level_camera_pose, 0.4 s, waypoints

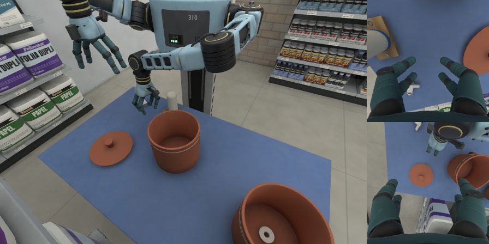R -268 239 491, 0 100 0, 95 0 -32, 112, tips 19 -66 131, 19 66 131, -19 66 131, -19 -66 131. L -193 506 586, -7 99 -8, -69 -10 -72, 45, tips 19 31 131, 19 -31 131, -19 -31 131, -19 31 131. Base. Camera 596, -4 72 69, 100 5 0
R433560373500600500595500468112t500500500i500500500m500500500r500500500 L452626397493599492431490428045t500500500i500500500m500500500r500500500 B500500500

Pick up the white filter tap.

L452626397493599492431489428046i500499500 B470490447
